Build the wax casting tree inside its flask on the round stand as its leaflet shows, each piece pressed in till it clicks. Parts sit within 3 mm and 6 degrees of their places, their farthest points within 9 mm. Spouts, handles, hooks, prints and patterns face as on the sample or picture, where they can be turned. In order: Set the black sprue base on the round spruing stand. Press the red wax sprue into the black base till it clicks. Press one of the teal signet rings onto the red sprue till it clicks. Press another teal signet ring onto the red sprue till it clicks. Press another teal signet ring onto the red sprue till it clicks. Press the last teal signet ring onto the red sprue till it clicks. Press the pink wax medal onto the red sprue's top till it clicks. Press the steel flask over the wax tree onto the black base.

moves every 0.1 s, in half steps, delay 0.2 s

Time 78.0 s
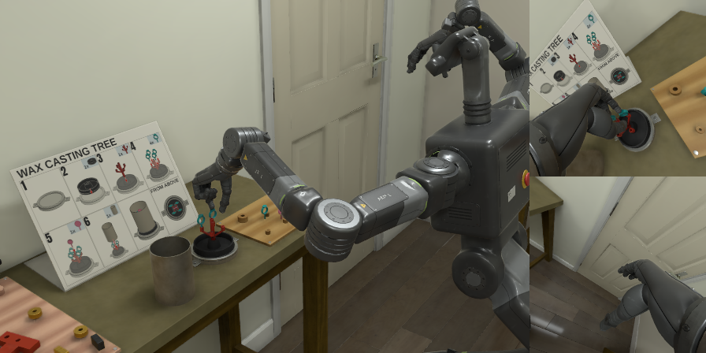C524 R628628724500600500422500562096t515488623i521606624m504606625r487607622l472604602e704633719 L468670585498600502581502441008t515470625i516438625m506457574r490460566l478461559e531647509

hold
L499532494i499497501
Li499496501
hold
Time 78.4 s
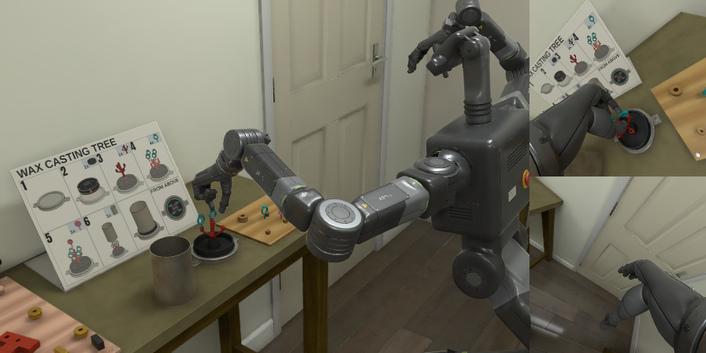C524 R629628724500600500422500562096t515488623i521606624m504606625r487607622l472604602e704633719 L468671585497600503581504441007t515470625i516439624m506456574r490460566l478461559e532647509

Li499495502
L499524494
L501510496i499495502
L501500496i499495502
L500494498i499496501
L496492503
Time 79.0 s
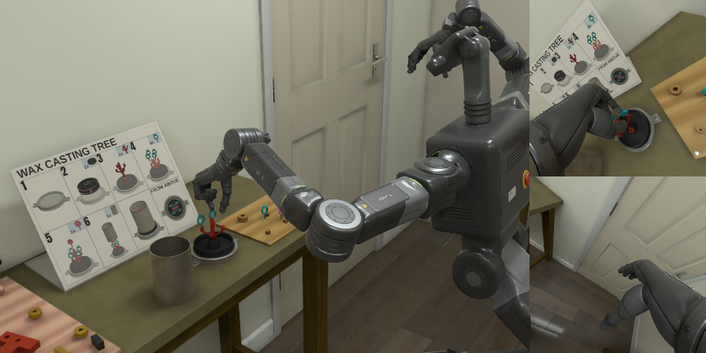C524 R628628724500600500422500562096t515488623i521606624m504606625r487607622l472604602e704633719 L469670585499600501581502441009t515470625i515436626m506456574r490460566l478461559e531647509

L489494510
L486500512i500501500
L486508512i501503499
L489518508
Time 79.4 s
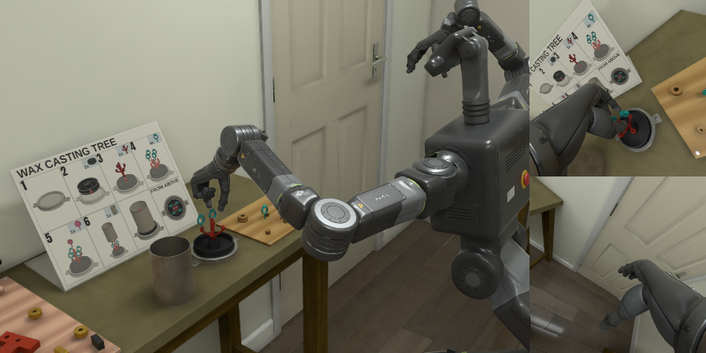C524 R628628724500600500422500562096t515488623i521606624m504606625r487607622l472604602e704633719 L467670586500600500581500441010t515470625i515434626m506456574r490460566l478461559e530647511

L495530505
L498532500
L500524500
L500510500
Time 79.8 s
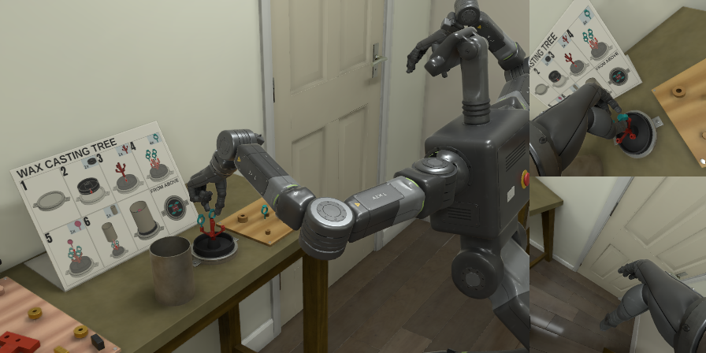C524 R628628724500600500422500562096t515488623i521606624m504606625r487607622l472604602e704633719 L465675587500600500581500441008t515470625i516437625m506456574r490460566l478461559e529648512

hold
hold
Lt500496500i500503500
Lt500494500i500505500
Lt500494500i500505500
